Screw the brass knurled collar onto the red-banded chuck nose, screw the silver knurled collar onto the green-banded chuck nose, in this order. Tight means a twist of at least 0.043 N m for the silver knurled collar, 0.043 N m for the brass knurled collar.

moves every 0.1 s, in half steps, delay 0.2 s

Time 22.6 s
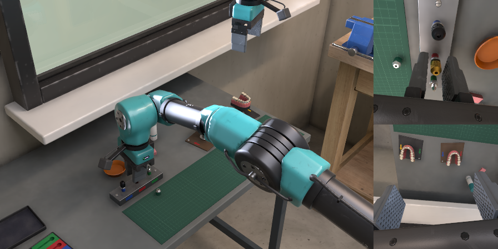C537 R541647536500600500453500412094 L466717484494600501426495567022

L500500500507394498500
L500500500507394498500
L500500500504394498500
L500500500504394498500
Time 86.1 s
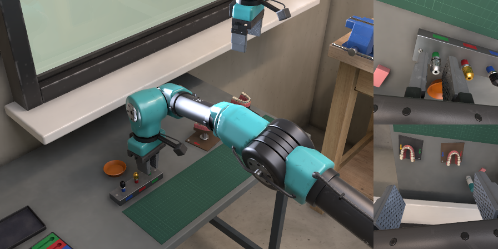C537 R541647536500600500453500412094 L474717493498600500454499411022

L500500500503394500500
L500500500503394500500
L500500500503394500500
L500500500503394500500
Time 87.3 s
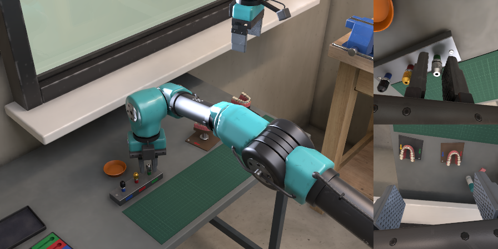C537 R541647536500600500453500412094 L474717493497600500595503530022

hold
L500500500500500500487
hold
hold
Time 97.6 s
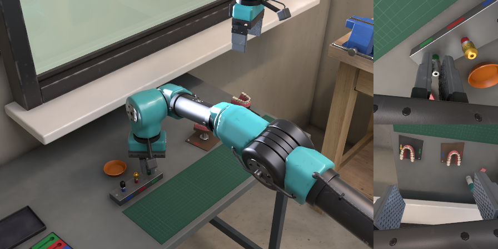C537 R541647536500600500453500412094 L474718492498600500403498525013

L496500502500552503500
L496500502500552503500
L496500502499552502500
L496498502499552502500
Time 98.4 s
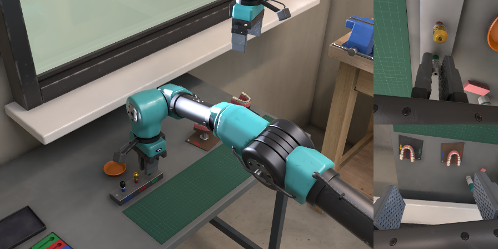C537 R541647536500600500453500412094 L474718492498600500445499583013

L496498502500550503500
L496498502502538501500
L500500500500484500500
hold
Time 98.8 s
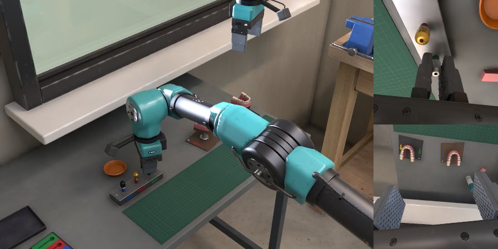C537 R541647536500600500453500412094 L474718492498600500481500598013

hold
hold
hold
L500500500500506500500
L500500500500512500500
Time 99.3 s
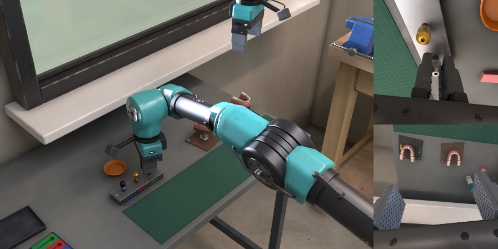C537 R541647536500600500453500412094 L474718492498600499468500595013

hold
L500500500500504500500
hold
hold
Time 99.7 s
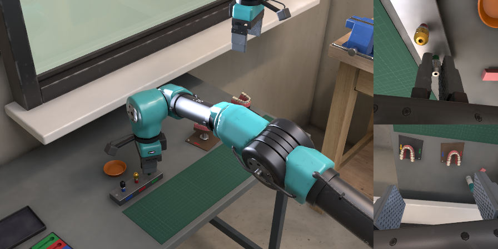C537 R541647536500600500453500412094 L474718492498600500474500596013

L500500500500500500510
L500500500500500500509
hold
hold
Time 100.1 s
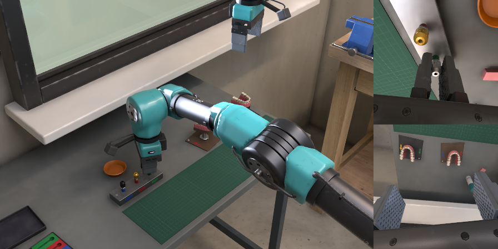C537 R541647536500600500453500412094 L474718492498600500474500596023

L500492500
L500480500
L503460500
L506440500
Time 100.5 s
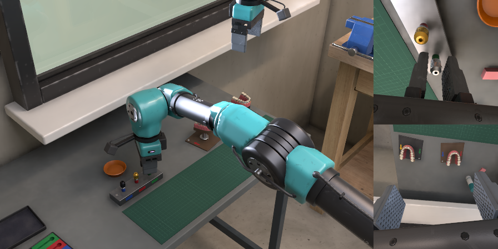C537 R541647536500600500453500412094 L474715492498600499474500596022

L514424493500500500538
L526424486
L537426479
L547432474
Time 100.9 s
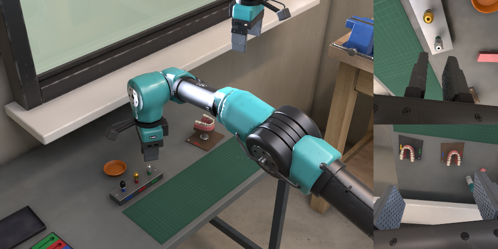C537 R541647536500600500453500412094 L477701491498600500474500596032

L548440476
L541452477
L529468483
L519478490
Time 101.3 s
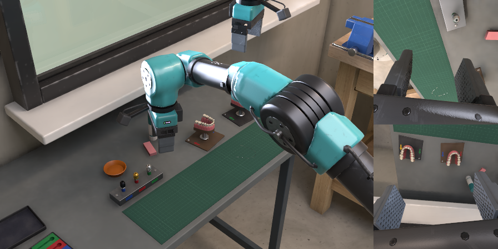C537 R541647536500600500453500412094 L487689485498600500474500596060

L510488495
hold
L500500500
hold
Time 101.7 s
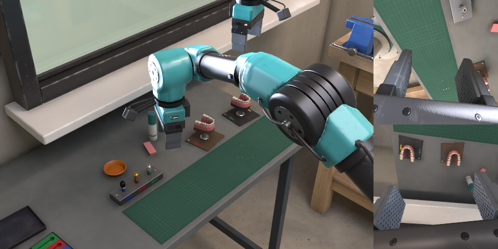C537 R541647536500600500453500412094 L489685484498600500474500596060

hold
hold
hold
hold
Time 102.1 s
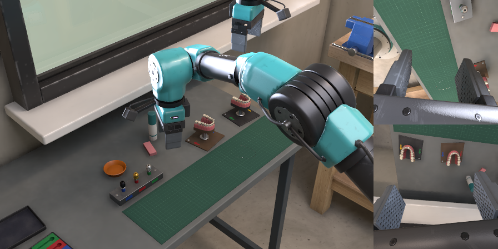C537 R541647536500600500453500412094 L489685484498600500474500596060

hold
hold
hold
hold
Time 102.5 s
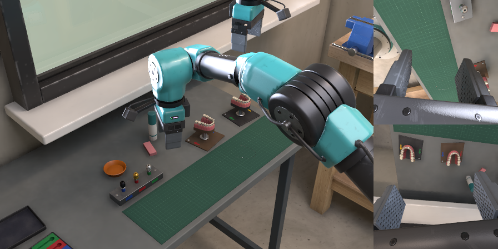C537 R541647536500600500453500412094 L489685484498600500474500596060

done
